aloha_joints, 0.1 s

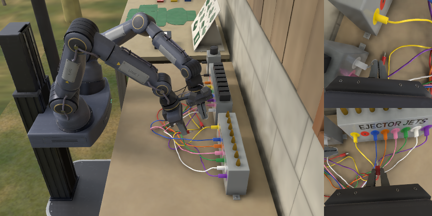R joints -5 26 -15 102 -19 32 3, 529 -285 920, 34 0 -94, 0 -100 0, 12. L joints -19 69 15 59 -38 48 -26, 622 -101 849, 25 -20 -95, -93 -34 -18, 3. Torso joints 482. Base. Camera 509 -1261 1741, -5 81 -59, 100 3 -4
[-0.336, 1.204, 0.270, 1.030, -0.666, 0.843, -0.447, 0.03, -0.091, 0.448, -0.262, 1.773, -0.328, 0.555, 0.060, 0.11, 0.482, 0.000, 0.000, 0.000]

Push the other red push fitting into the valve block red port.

[-0.334, 1.214, 0.271, 1.028, -0.662, 0.838, -0.447, 0.12, -0.091, 0.447, -0.262, 1.773, -0.328, 0.555, 0.059, 0.00, 0.482, 0.000, 0.000, 0.000]
